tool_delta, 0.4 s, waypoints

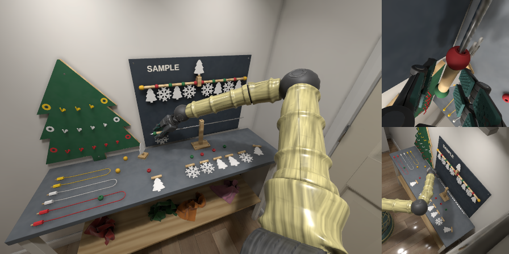R -193 484 747, -66 70 28, 27 57 -78, 40. Base. Head -41 31. Camera 653, 0 51 86, 100 0 0

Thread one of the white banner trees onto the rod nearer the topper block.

R498500497 B500500500 E500500
